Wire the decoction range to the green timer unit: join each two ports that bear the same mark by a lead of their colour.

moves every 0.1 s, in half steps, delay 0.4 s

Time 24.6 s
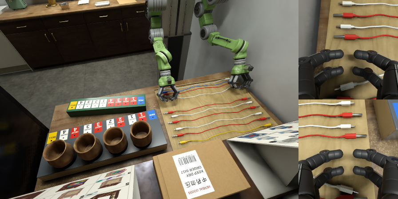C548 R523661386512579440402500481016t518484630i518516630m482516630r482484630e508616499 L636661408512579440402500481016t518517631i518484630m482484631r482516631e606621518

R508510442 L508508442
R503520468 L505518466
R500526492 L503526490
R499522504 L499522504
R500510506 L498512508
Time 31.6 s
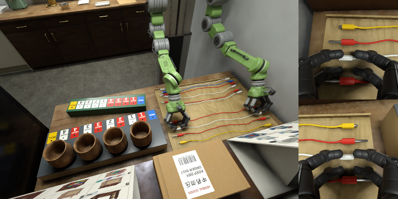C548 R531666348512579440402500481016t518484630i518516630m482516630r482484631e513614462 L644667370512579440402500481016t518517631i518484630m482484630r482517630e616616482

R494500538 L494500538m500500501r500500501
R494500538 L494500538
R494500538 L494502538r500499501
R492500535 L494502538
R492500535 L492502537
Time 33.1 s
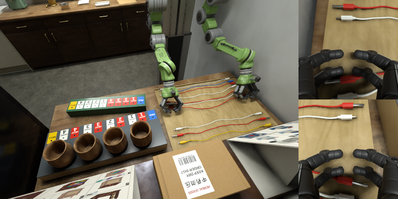C548 R526666373512579440402500481016t518484630i518516630m482516630r482484630e509618487 L639667395512579440402500481016t518517631i518484630m482484630r482516631e609621506

R514488437 L512486435m500500501
R518498422 L516498421
R519500418 L516498419
R518498422 L516498421
R515496423 L515496423
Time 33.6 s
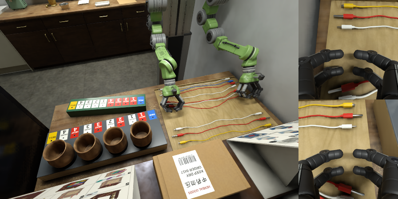C548 R527661365512579440402500481016t518484630i518516630m482516630r482484630e511616479 L640661387512579440402500481016t518517631i518484630m482484630r482516631e611618498

R517496426 L513496425
R516500430 L512498429
R512512451 L510512449
R505526476 L505526474
R499528496 L501528496
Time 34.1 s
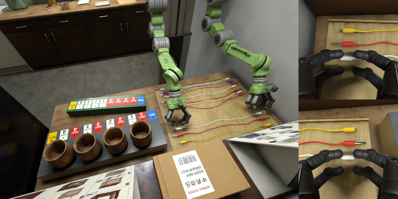C548 R532661344512580441402500481016t518484630i518516630m482516630r482484630e514611458 L645661366512580441402500481016t518517631i518484630m482484631r482516631e617613478

R499518504 L498518506
R497508512 L499508512
R497504520 L497504518
R495500526 L495502526
R495500534 L493502533
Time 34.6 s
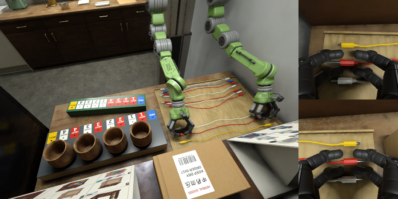C548 R534666337512580441402500481016t518484630i518516630m482516630r482484630e515610451 L646666358512579440402500481016t518517631i518484630m482484631r482516631e618611471

R494500538 L493502540
R494500538 L493502540
R492500537r500500501 L493502540
R492500535 L492502537m500500499
R492500535 L492502537
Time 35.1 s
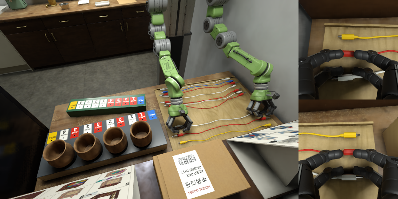C548 R533667343512579440402500481016t518484630i518516630m482516630r482484630e514612457 L645667365512579440402500481016t518517631i518484630m482484631r482516631e617614477

R494500536 L494502538
R494500538 L494502538
R494500538 L493502540m500500501
R492500537 L493502540
R492500535 L494502538
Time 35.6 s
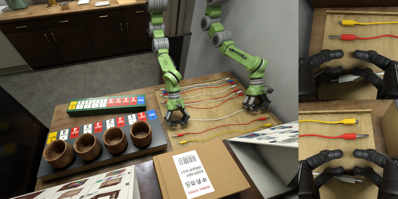C548 R531667352512579440402500481016t518484630i518516630m482516630r482484631e513615466 L643667374512579440402500481016t518517631i518484630m482484630r482516631e615617486

R494500536 L494502538
R494500536 L494502538
R494500536r500500499 L494502538
R493500533 L494502536m500499500
R495498524 L495500524
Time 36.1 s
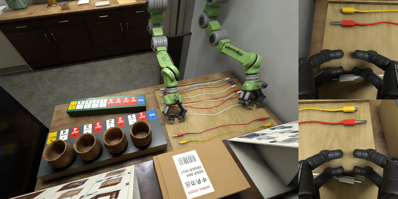C548 R529667361512579440402500481016t518484630i518516630m482516630r482484631e511617476 L641667383512579440402500481016t518517631i518484630m482484631r482516631e612619495

R499494512 L499496512
R500476500 L499478502r500500499
R501462496r500500501 L501464498
R501470498 L501470498r500499500
Lr500500501
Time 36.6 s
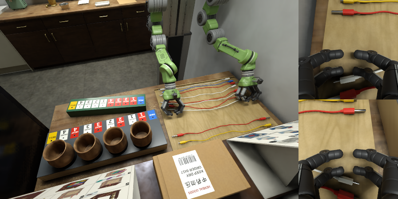C548 R527666368512579440402500481016t518484630i518516630m482516630r482484630e510617482 L640667390512579440402500481016t518517631i518484630m482483631r482517631e611620501

R499498502
L499498502
hold
hold
R506496473 L506496473
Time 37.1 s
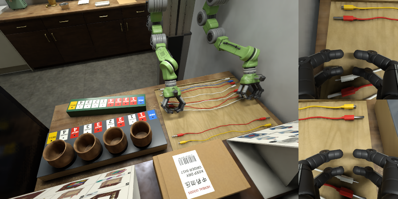C548 R528661367512579440402500481016t518484630i518516630m482516630r482484631e510616481 L640662389512579440402500481016t518517631i518484630m482483631r482516631e611618501

R510494441 L510496441
R514496421 L514496421
R513500418 L517500418
R513498418 L516496419
R512496422 L513494423
R513496425 L513494425
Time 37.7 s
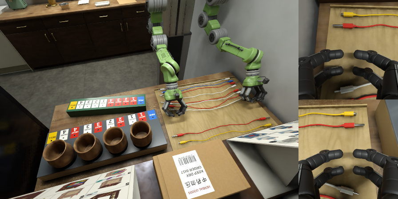C548 R530661357512580441402500481016t518484630i518516630m482516630r482484631e512614471 L642661379512579440402500481016t518517631i518484630m482483631r482516631e613616490

R513496425 L515498425
R511502430 L513504431
R510510443 L510510441
R505520468 L505520466
R500526492 L502524492
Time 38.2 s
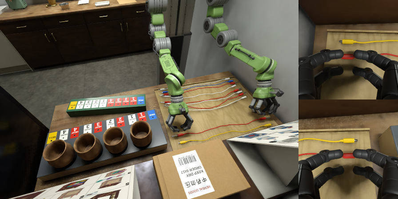C548 R533661336512580441402500481016t518484630i518516630m482516630r482484631e515607450 L646661358512579440402500481016t518517631i518484630m482483631r482516631e619609470

R498522506 L498520506
R498508508 L497508510
R497502518 L497504518
R494502527 L494502527
R493500533 L495502534
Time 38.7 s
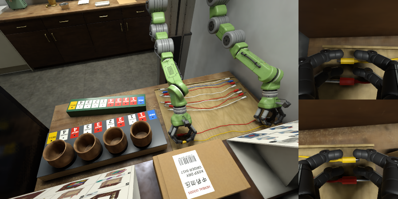C548 R535666328512580441402500481016t518484630i518516630m482516630r482484631e516605441 L648666349512579440402500481016t518517631i518484630m482483631r482516631e621606462

R492500537 L492500537
R491500539 L493500540m500501500
R493500540 L491502539
R494500538 L494502538
R494500536 L492502537
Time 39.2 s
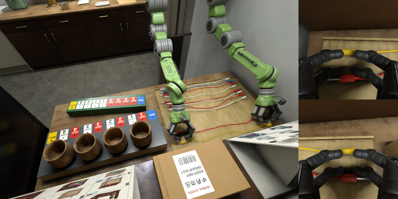C548 R533667334512579440402500481016t518484630i518516630m482516630r482484631e515608448 L647667355512579440402500481016t518517631i518484630m482483631r482516631e619609468

R492500535 L494502538
R494500538 L494502538
R494500538 L494502538r500500499
R494500538 L492502537m500499500
R492500535r500499499 L494502538
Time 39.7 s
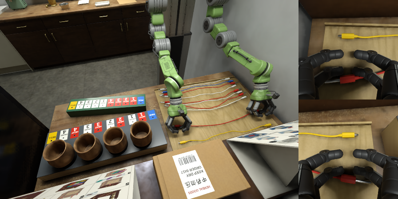C548 R532667343512579440402500481016t518484630i518516630m482516630r482484631e514612457 L645667365512579440402500481016t518517631i518484630m482484631r482516631e617614477

R492500535 L494500538
R494500536 L494500538r500500501
R494500538 L492500537
R494500536r500500501 L494502536
R493500533r500501501 L495500534
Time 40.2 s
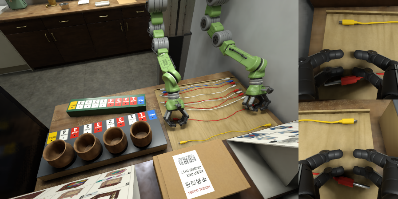C548 R530667352512579440402500481016t518484630i518516630m482516630r482483630e512614466 L643667374512579440402500481016t518517631i518484630m482484630r482516630e615616486

R496498522 L495500524
R497494512 L497494512
R500476500 L499478502
R502462492 L503462490
R507466467 L507468467
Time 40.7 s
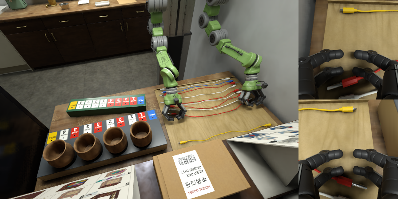C548 R528667360512579440402500481016t518484630i518516630m482516630r482484631e511616474 L641667382512579440402500481016t518517631i518484630m482484630r482516631e612618494

R510484441 L510482441
R513496423 L513494423
R515500419 L515498417
R516498419 L516498419
R516496421 L515496423
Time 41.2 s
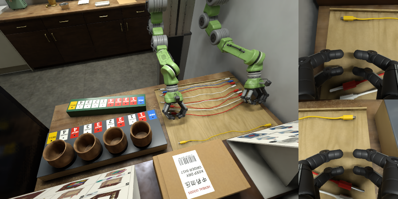C548 R529661354512579440402500481016t518484630i518516630m482516630r482484631e512613468 L642661376512579440402500481016t518517631i518484630m482484630r482516631e614615488

R515496423 L515496425
R513496423 L513496423
R513498425 L513498423
R513504431 L511502430
R508516457 L508514458
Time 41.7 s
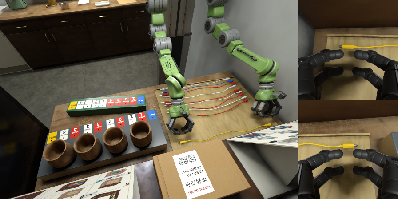C548 R534661332512580441402500481016t518484630i518516630m482516630r482484631e516605446 L647661354512580441402500481016t518517631i518484630m482484630r482516631e619606467

R502524484 L502524486
R499524504 L499526504
R498514508 L500514508
R496506515 L498506514e498522506
R495502524e495548524 L496504522e498518506
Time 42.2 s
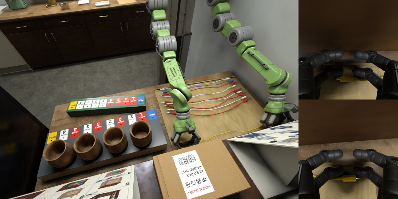C548 R537665317512580441402500481016t518484630i518516630m482516630r482484631e518596430 L650665339512580441402500481016t518517631i518484630m482484630r482516631e623596451

R495502532e495556534 L493502531e492530529
R494500538e494548536 L493500540e490542537
R492500542 L492500543
R491500541 L491500541
R491500539 L491500539
